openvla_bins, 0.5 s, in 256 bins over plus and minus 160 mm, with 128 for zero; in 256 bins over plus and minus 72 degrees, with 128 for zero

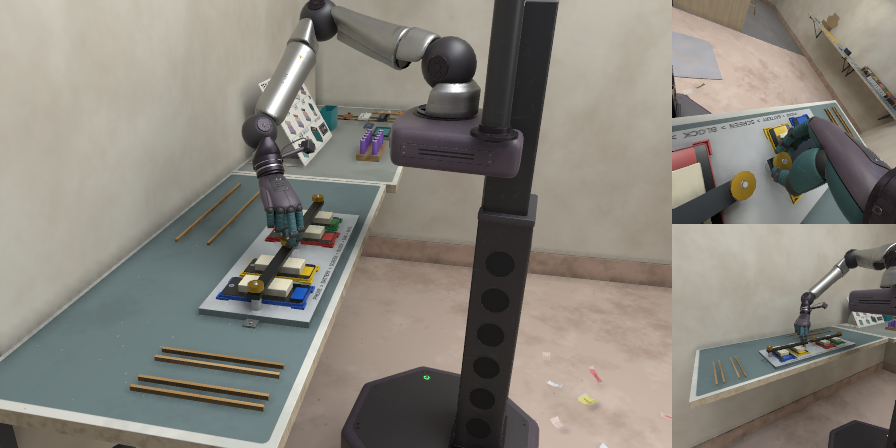R -99 31 1235, 0 92 39, 45 35 -82, 19, tips 16 29 124, 23 62 125, 6 65 125, -10 43 56, -22 42 51. Base. Camera 573, 1 -92 -39

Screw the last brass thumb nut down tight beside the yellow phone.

130 129 129 128 128 127 66 126 100 139 130 144 133 128 144 134 128 128 128 128 128 128 128 128 128
